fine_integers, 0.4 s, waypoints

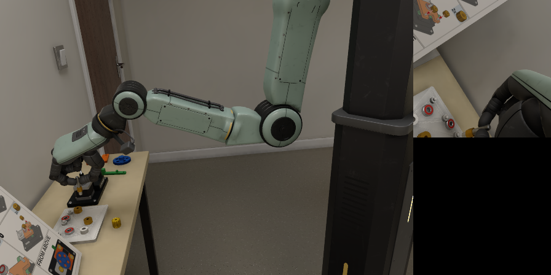R 424 426 945, 35 -1 -93, 43 89 15, 0, tips 23 43 128, 25 65 131, 8 54 76, -13 51 67. Base. Camera -307 644 1313, 69 -62 -36, -68 -73 -6
42353,42603,94498,6577,27054,1001,0,2253,4308,12844,2507,6472,13060,844,5381,7627,-1331,5097,6713,0,0,0

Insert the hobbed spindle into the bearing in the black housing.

54306,36600,95454,4380,27466,1340,37,2337,4844,12633,2563,6046,12763,845,5394,7630,-1327,5054,6779,-3,0,1
